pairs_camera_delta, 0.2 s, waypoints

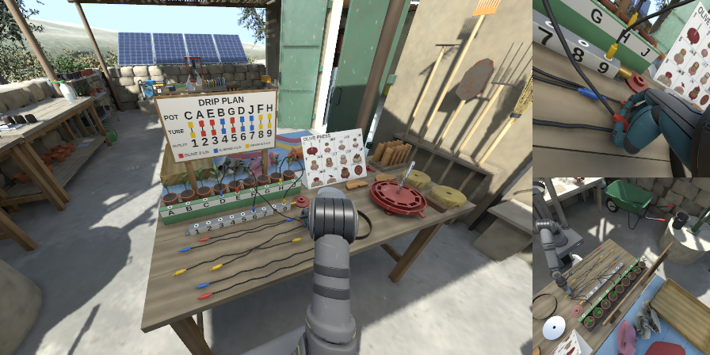R 171 211 874, -15 81 57, 8 -56 82, 1, tips 15 29 88, 17 48 90, 5 36 59. Base. Head -20 34. Camera 1512, 0 -82 -57

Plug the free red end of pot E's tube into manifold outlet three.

position x=-5 y=-3 z=-3 rotation rx=+0.0 ry=+0.2 rz=+0.1 grip=-1 thumb thumb_x=+2 thumb_y=+14 thumb_z=-6 index index_x=+1 index_y=-14 index_z=-8 middle middle_x=+0 middle_y=+0 middle_z=-2 | base forward=+0 left=+0 turn_left=+0.0
